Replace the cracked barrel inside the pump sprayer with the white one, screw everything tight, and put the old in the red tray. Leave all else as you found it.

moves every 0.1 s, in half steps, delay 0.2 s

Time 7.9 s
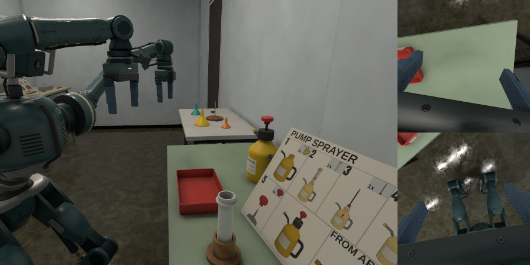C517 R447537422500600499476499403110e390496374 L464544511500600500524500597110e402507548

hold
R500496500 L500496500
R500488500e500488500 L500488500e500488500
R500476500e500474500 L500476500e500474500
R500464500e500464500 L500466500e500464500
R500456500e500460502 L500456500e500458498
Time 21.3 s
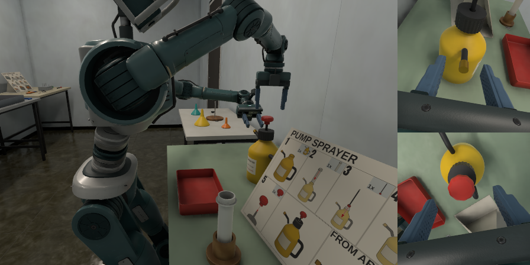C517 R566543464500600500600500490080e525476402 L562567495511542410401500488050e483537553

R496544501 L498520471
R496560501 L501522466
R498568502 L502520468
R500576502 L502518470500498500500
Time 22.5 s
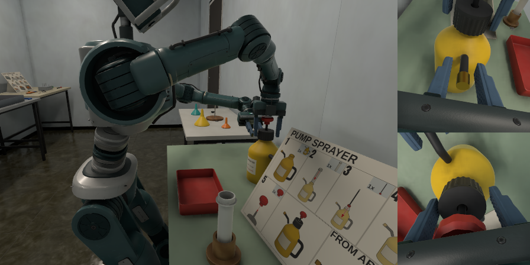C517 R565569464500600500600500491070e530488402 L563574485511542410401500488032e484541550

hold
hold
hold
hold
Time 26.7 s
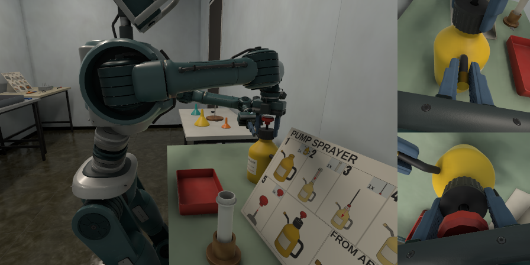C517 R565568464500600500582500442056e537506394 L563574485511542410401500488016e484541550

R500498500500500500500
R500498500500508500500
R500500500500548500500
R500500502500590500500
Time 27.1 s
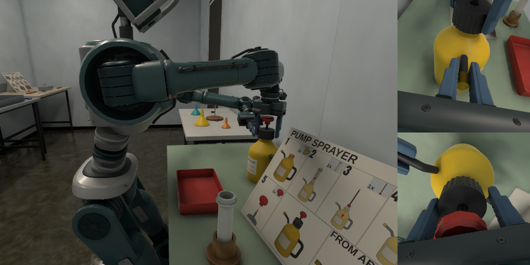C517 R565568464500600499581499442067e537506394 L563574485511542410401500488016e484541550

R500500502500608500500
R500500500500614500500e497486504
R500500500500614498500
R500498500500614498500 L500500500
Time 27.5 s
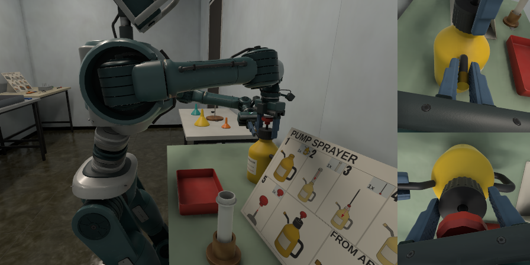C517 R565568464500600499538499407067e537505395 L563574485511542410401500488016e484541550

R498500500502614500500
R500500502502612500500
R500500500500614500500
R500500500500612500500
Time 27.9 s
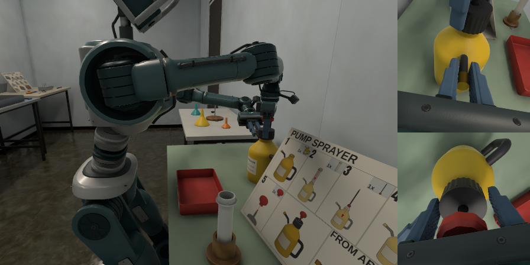C517 R565568464500600500444500417067e536502395 L563574485511542410401500488016e484541550

R500500500500614500500
R500500500500614500500e495482505
R500500500500614498500
R500498502500614498500
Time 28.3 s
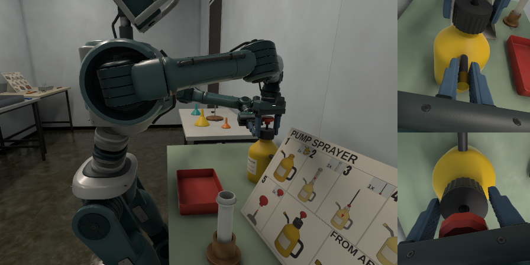C517 R565568464500600499403500477067e536501396 L563574485511542410401500488016e484541550

R500498500500614500500
R500500500500614500500
R500500500500614500500
R500500500500614500500
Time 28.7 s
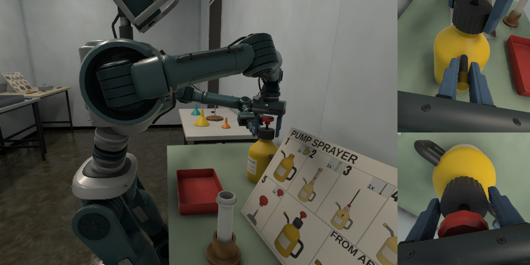C517 R565568464500600499426500568067e535497397 L563574485511542410401500488016e484541550

R500500500500612500500
R500500500500608500500
R500500500500588500500
R500500500500562498479
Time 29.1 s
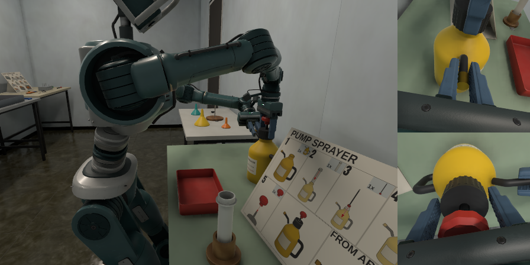C517 R565568464500600499493501600067e534495398 L563574485511542410401500488016e484541550

R500500500500534500500
R500500500500512500500
hold
R500500500500492500500
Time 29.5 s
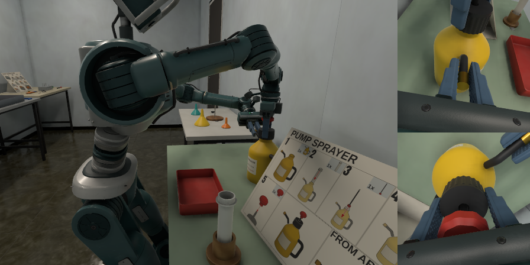C517 R565568464500600500542500591058e533494398 L563574485511542410401500488016e484541550

R500500500500452500500
R500500500500408500500
R500500500500388500500e505508497
R500500498500388500500
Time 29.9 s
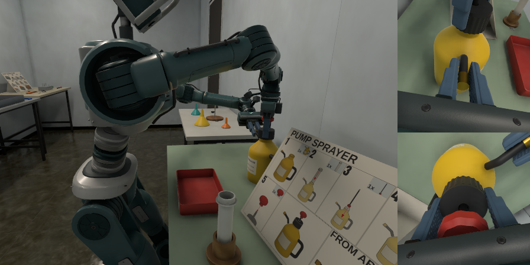C517 R565568464500600500518500598057e534495398 L563574485511542410401500488016e484541550

R500500498500386500500
R500500498498388500500
R500500498498386500500
R500500498498388500500
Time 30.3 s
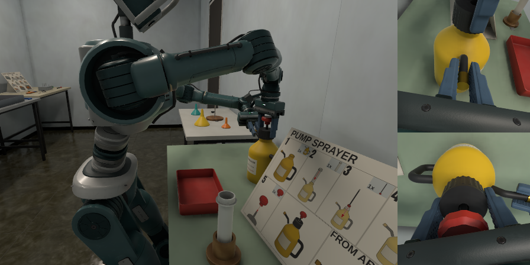C517 R565568464500600500438500578057e535497396 L563574485511542410401500488016e484541550

R500500498498388500500
R500500498498384500500
R500500498498386500500
R500500498498386500500
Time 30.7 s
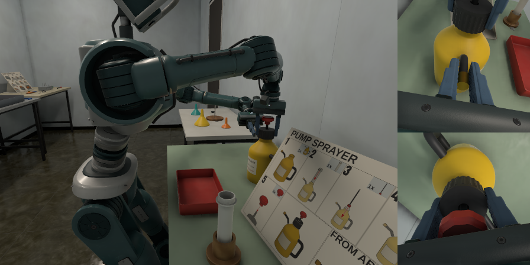C517 R565568464500600500400500504057e536501395 L563574485511542410401500488016e484541550

R500500498498388500500
R500500498498386500500
R502500498498386500500e498500500
R502500498498386500500
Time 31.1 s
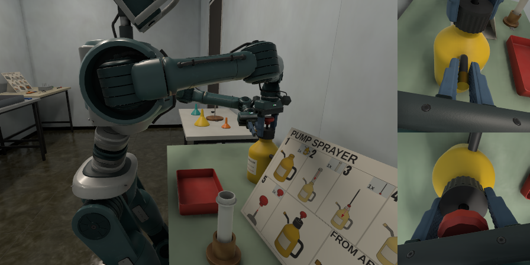C517 R565568464500600500432500427057e536503395 L563574485511542410401500488016e484541550

R500500498498388500500
R500500498500388500500
R500500498500386500500
R500500498498390500500
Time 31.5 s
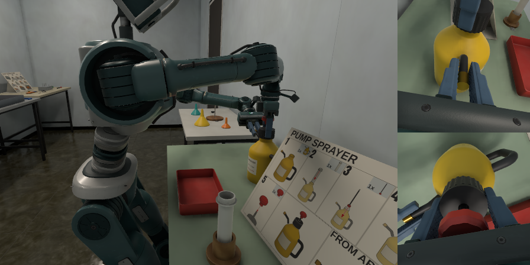C517 R565568464500600500512500401057e537504395 L563574485511542410401500487016e484541550

R500500500500408500500
R500500500500436500500
R500500500500466500500
hold
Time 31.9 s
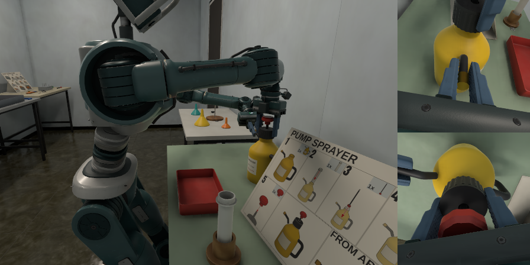C517 R565568464500600500575500434057e537506394 L563574485511542410401500487016e484541550

R500500500500498500500
hold
hold
R500500500500500500510
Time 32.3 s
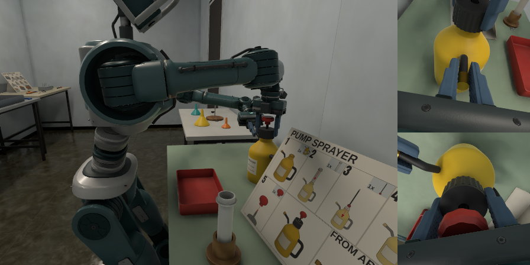C517 R565568464500600500581500442057e537506394 L563574485511542410401500487016e484541550

hold
hold
R500500500
R500500500500508500500
R500500500500548500500
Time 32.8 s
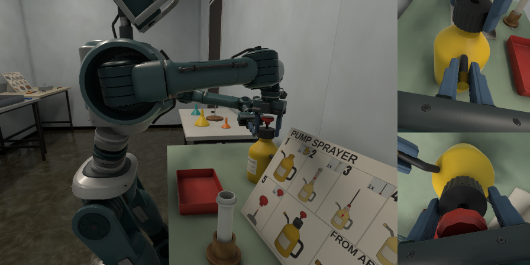C517 R565568464500600500581500442067e537506394 L563574485511542410401500488016e484541550

R500500500500590498500
R500500500500610498500
R500500500500612500500e497486504
R500500500500614500500
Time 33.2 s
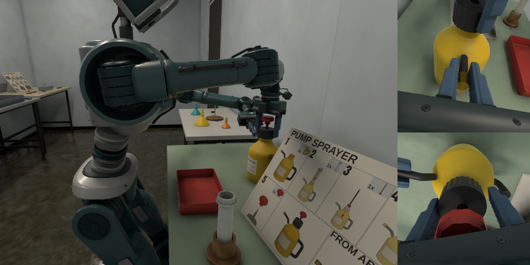C517 R565568464501600500547499412067e537505394 L563574485511542410401500488016e484541550

R500500502500614500500
R500500500500614500500
R500500500500614500500
R500500502500612498500
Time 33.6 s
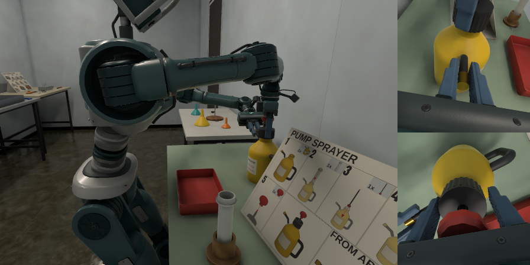C517 R565568464500600499463499407067e536503395 L563574485511542410401500488016e484541550

R500500502500612498500
R498500500502614500500
R500500500502612500500e496482501
R500500500500612500500
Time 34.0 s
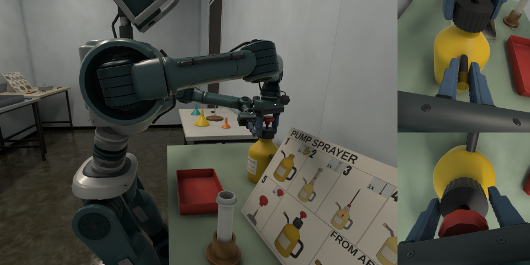C517 R565568464500600499405500468067e536501395 L563574485511542410401500488016e484541550

R500498502500612500500
R500498500500614500500
R500500500500612500500
R500500500500612500500
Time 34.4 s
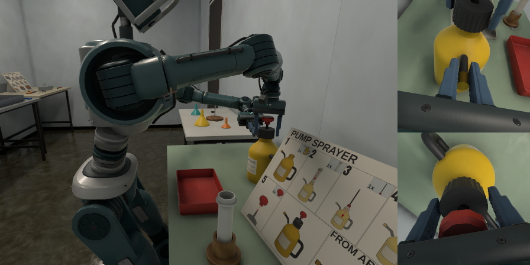C517 R565568464500600500409500541067e535498396 L563574485511542410401500488016e484541550

R500500500500614500500
R500500500500612500500
R500500500498608500500
R500500500500588500500
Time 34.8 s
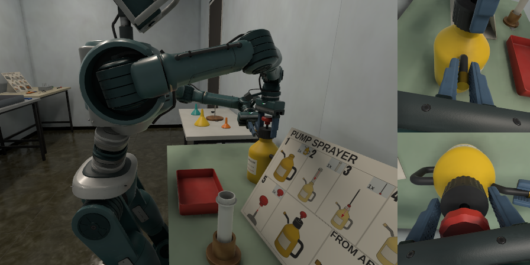C517 R565568464500600500483500598067e534495397 L563574485511542410401500488016e484541550

R500500500500564498479
R500500500500534500500
R500500500500510500500
R500500500
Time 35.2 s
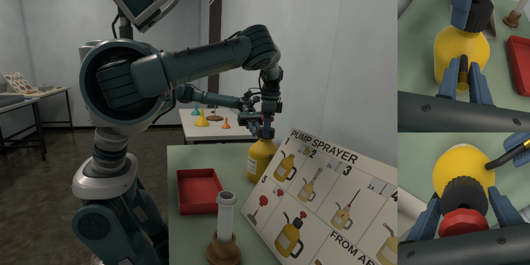C517 R565568464500600500538500592064e533493398 L563574485511542410401500488016e484541550

R500500500500492500500
R500500500500452500500
R500500498500410500500
R500500498500390500500
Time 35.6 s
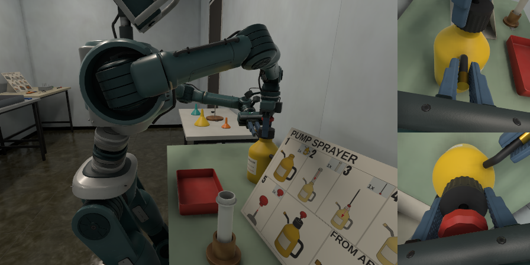C517 R565568464500600500536500593056e534494398 L563574485511542410401500488016e484541550

R500500500498386500500
R500500500498388500500e502508498
R500500498500388500500
R500500498500386500500
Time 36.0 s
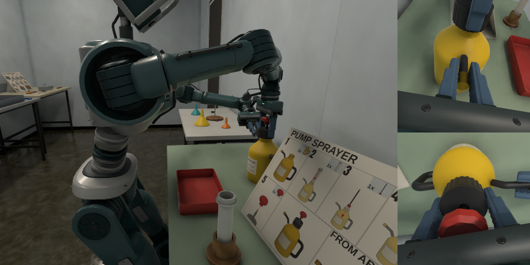C517 R565567464500600500456500590056e535497397 L563574485511542410401500488016e484541550

R500500498498386500500
R500500498498388500500
R500500498498388500500
R500500498498386500500
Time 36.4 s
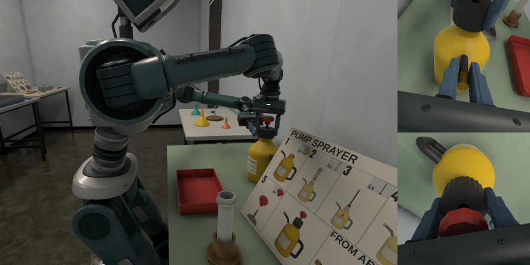C517 R565567464500600500403500525056e536500395 L563574485511542410401500488016e484541550

R500500498498386500500
R500500498498386500500
R500500498498386500500
R500500498498386500500e500502502
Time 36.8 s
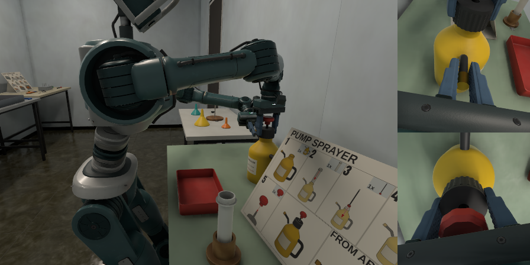C517 R565567464500600500418500443056e536502395 L563574485511542410401500488016e484541550

R500500498498386500500
R500500498498388500500
R500500498500386500500
R500500498500386500500
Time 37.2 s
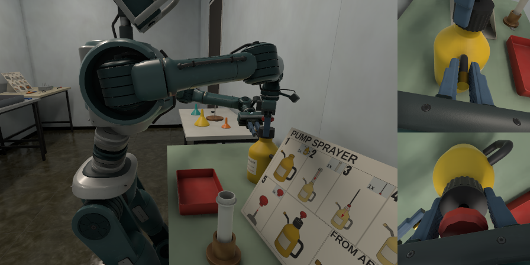C517 R565567464500600500480500402056e536503395 L563574485511542410401500488016e484541550

R500500498498392500500
R500500498498410500500
R500500498500436500500
R500500498500464500500
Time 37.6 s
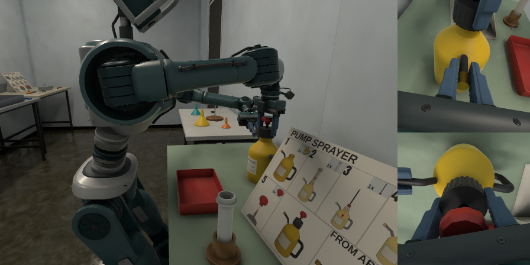C517 R565567464500600500566500425056e537505394 L563574485511542410401500488016e484541550

hold
hold
hold
R500502498500500500511
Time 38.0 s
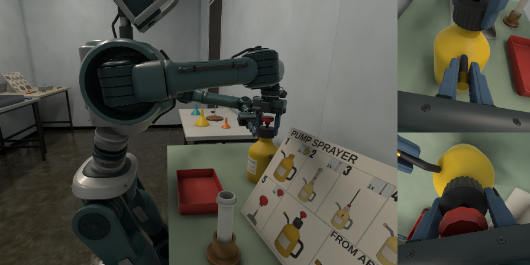C517 R565567464500600500582500442056e537506394 L563574485511542410401500488016e484541550

hold
hold
R500498502
R500498502500526500500
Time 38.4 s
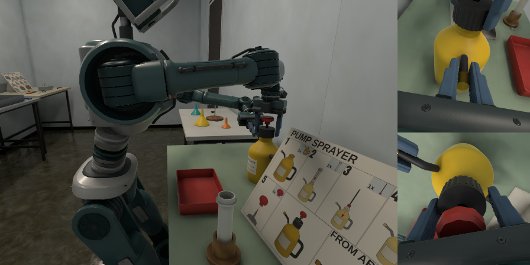C517 R565567464500600500582500442067e537506394 L563574485511542410401500488016e484541550

R500500502500572500500
R500500502500604498500e498486502
R500500500500614498500
R500500500500612500500
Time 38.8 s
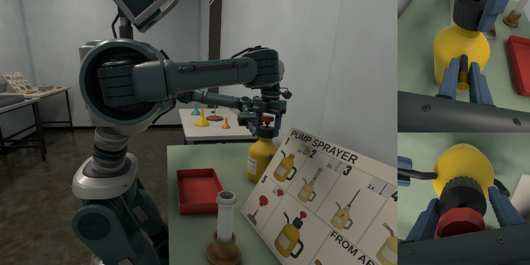C517 R565567464500600500547500412067e537504394 L563574485511542410401500488016e484541550

R500500500500612500500
R500498502500612500500
R500500500500612500500
R500500500500612500500
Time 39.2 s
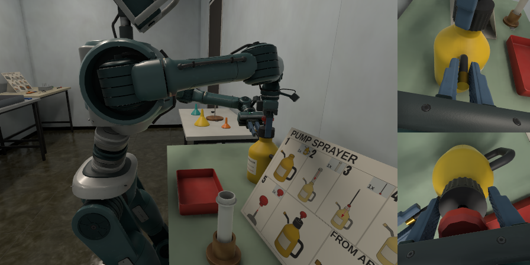C517 R565567464500600499463499407067e536503395 L563574485511542410401500488016e484541550

R500500500500614500500
R500500500500614498500e497486504
R500500500500614498500
R500500502502614498500
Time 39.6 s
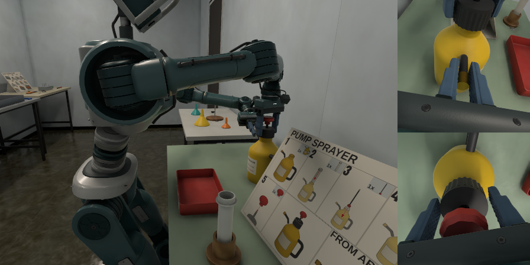C517 R565567464500600499406500467067e536501396 L563574485511542410401500488016e484541550

R500500500502614500500
R500500500500614500500
R500500500500614500500e495482507
R500500502500612500500
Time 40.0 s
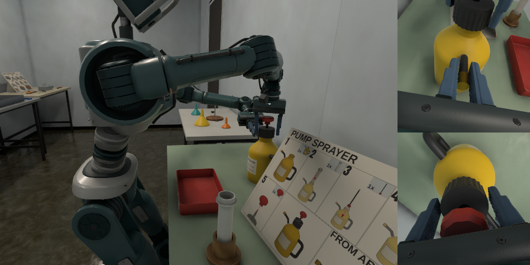C517 R565567464500600499414500551067e535499396 L563574485511542410401500488016e484541550

R500498500500612500500
R500500500500612500500
R498500500500614500500
R500500500500600500500
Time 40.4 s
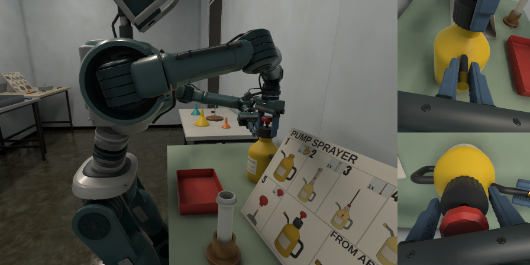C517 R565567464500600500482500598067e534495397 L563574485511542410401500488016e484541550

R500498500500578500500
R500500500500548500479
R500500500500520500500
R500500500
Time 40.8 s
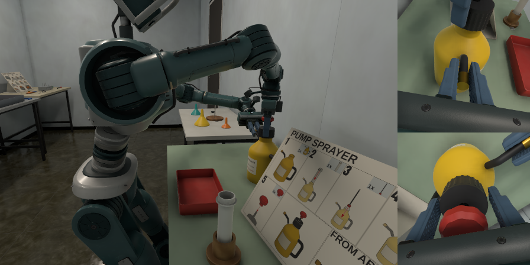C517 R565567464500600500540500592065e534493398 L563574485511542410401500488016e484541550

hold
hold
hold
R500500500500474500500
R500500500500428500500
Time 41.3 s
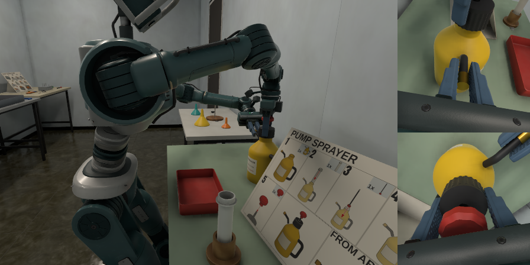C517 R565567464500600500542500591057e534493398 L563574485511542410401500488016e484541550

R500500500500396500500
R500500500500388500500
R500500498500388500500e503506496
R500500498500386500500
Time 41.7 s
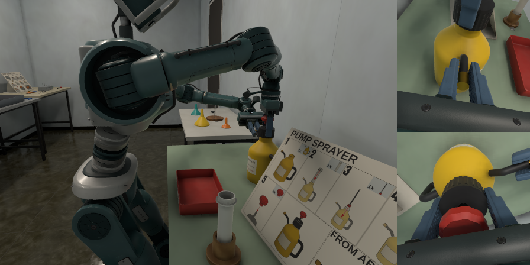C517 R565567464500600500497500600057e534495397 L563574485511542410401500488016e484541550

R500500498500386500500
R500500498500386500500
R500500498500386500500
R500500498500386500500
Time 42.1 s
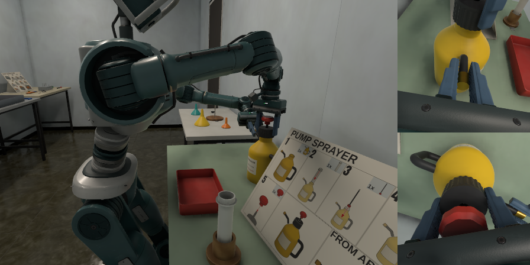C517 R565567464500600500416500555057e535498396 L563574485511542410401500488016e484541550

R500500498500386500500
R500500498498386500500
R500500498498386500500
R502500498500386500500
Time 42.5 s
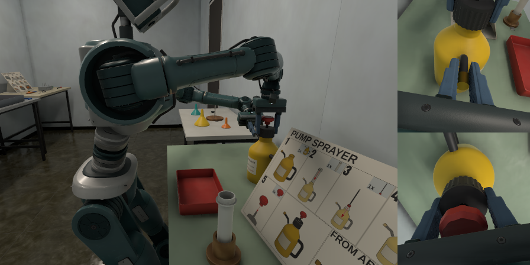C517 R565566464500600500404500472057e536501395 L563574485511542410401500488016e484541550

R502500498500388500500
R502500498498388500500
R500500498498386500500
R500500498500386500500e502500502
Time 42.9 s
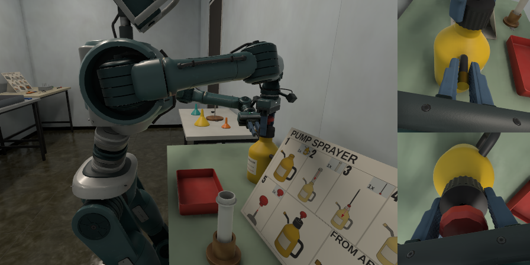C517 R565566464500600500459500409057e536503395 L563574485511542410401500487016e484541550

R500500498500388500500
R502500498498386500500
R502498498498398500500
R500496498500422500500
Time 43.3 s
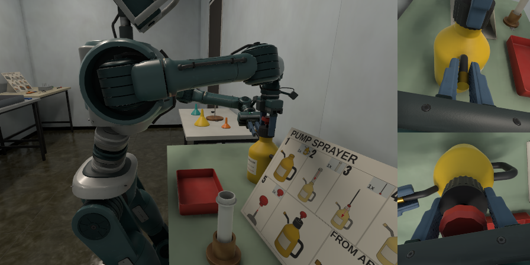C517 R565566464500600500542500409057e537504394 L563574485511542410401500487016e484541550

R500494500500450500500
R500496500498478500500
hold
hold
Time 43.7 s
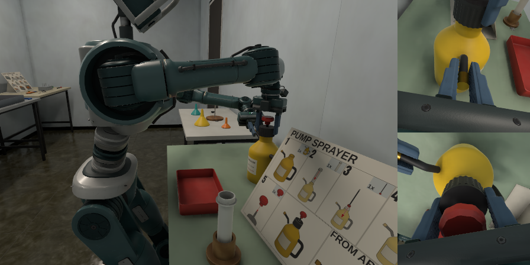C517 R565565464500600500581500442057e537505394 L563574485511542410401500488016e484541550

R500500500
R500486500
R500458500
R500432500
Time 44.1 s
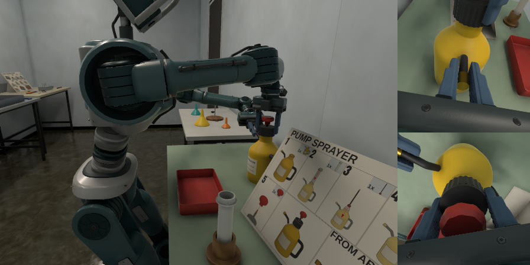C517 R565565464500600499581499442057e537504395 L563574485511542410401500488016e484541550

R500418500500504500500
R498412500500506500500
R498410500500510500500
R498412500500512500500
